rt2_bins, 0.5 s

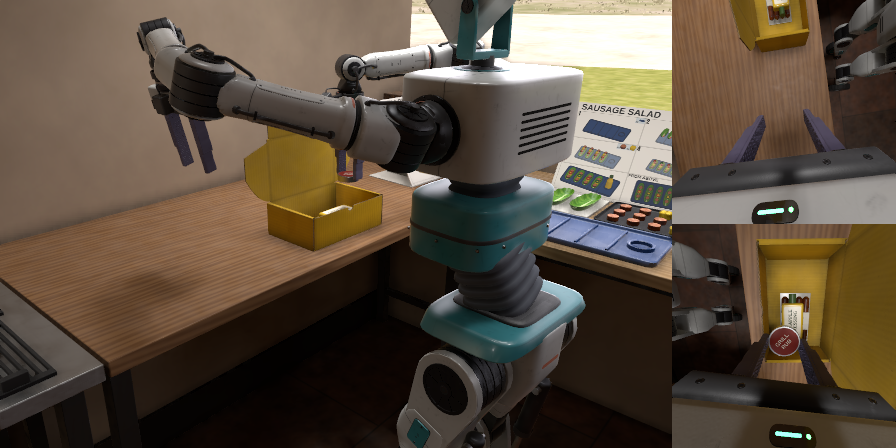R 483 -73 154, 0 0 -100, 100 -9 0, 56. L 513 341 245, 1 -24 -97, -100 -7 0, 71. Base. Camera -531 925 550, 68 -64 -36, -68 -73 0

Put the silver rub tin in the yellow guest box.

0 128 211 120 128 128 157 162 128 128 128 128 128 128 113 128 128 128
